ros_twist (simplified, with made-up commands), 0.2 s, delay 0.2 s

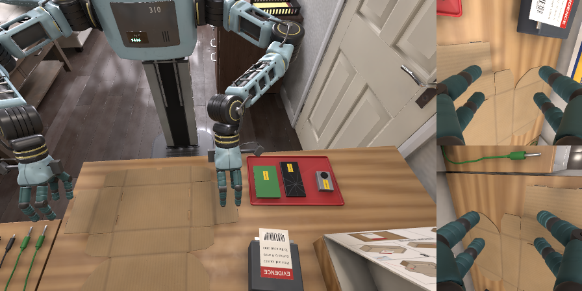R 635 -230 936, 48 0 -88, -88 0 -48, 64, tips 19 -41 131, 19 39 132, -19 39 132, -19 -39 132. L 636 222 938, 55 0 -84, 84 0 55, 64, tips 19 41 131, 19 -39 132, -19 -39 132, -19 39 132. Base. Camera 893 174 1478, -61 5 -79, 8 100 0

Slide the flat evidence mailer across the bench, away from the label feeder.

right_twist: {linear: {x: 0.115, y: -0.002, z: -0.178}, angular: {x: 0.00, y: -0.05, z: -0.01}}
right_gripper: {position: 0.072}
right_thumb: {thumb_x: 0.000, thumb_y: 0.000, thumb_z: 0.000}
right_index: {index_x: 0.000, index_y: 0.000, index_z: 0.000}
right_middle: {middle_x: 0.000, middle_y: 0.000, middle_z: 0.000}
right_ring: {ring_x: 0.000, ring_y: 0.000, ring_z: 0.000}
left_twist: {linear: {x: 0.118, y: -0.002, z: -0.177}, angular: {x: 0.00, y: -0.07, z: 0.00}}
left_gripper: {position: 0.072}
left_thumb: {thumb_x: 0.000, thumb_y: 0.000, thumb_z: 0.000}
left_index: {index_x: 0.000, index_y: 0.000, index_z: 0.000}
left_middle: {middle_x: 0.000, middle_y: 0.000, middle_z: 0.000}
left_ring: {ring_x: 0.000, ring_y: 0.000, ring_z: 0.000}
cmd_vel: {linear: {x: 0.000, y: 0.000}, angular: {z: 0.00}}
